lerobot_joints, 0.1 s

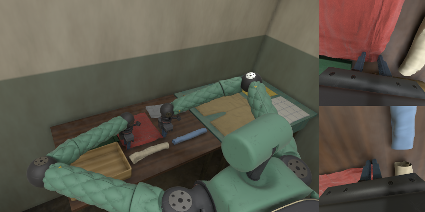R joints 104 22 -118 105 -83 64 -20, 712 22 21, 0 1 -100, -99 -15 -1, 7. L joints 85 56 -96 114 83 -82 -23, 700 272 14, 0 0 -100, -99 -14 0, 35. Torso joints 587. Camera -224 486 1073, 72 -32 -62, -35 -93 7
{"right_j1.pos": 104.1, "right_j2.pos": 22.3, "right_j3.pos": -118.4, "right_j4.pos": 105.4, "right_j5.pos": -83.3, "right_j6.pos": 64.3, "right_j7.pos": -20.1, "right_grip.pos": 6, "left_j1.pos": 84.7, "left_j2.pos": 56.1, "left_j3.pos": -95.6, "left_j4.pos": 113.9, "left_j5.pos": 82.7, "left_j6.pos": -82.2, "left_j7.pos": -23.3, "left_grip.pos": 32, "t1.pos": 586.6}

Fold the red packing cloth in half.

{"right_j1.pos": 104.7, "right_j2.pos": 20.9, "right_j3.pos": -118.1, "right_j4.pos": 103.9, "right_j5.pos": -82.4, "right_j6.pos": 64.7, "right_j7.pos": -20.3, "right_grip.pos": 34, "left_j1.pos": 84.7, "left_j2.pos": 56.1, "left_j3.pos": -95.6, "left_j4.pos": 113.9, "left_j5.pos": 82.8, "left_j6.pos": -82.2, "left_j7.pos": -23.3, "left_grip.pos": 31, "t1.pos": 585.0}
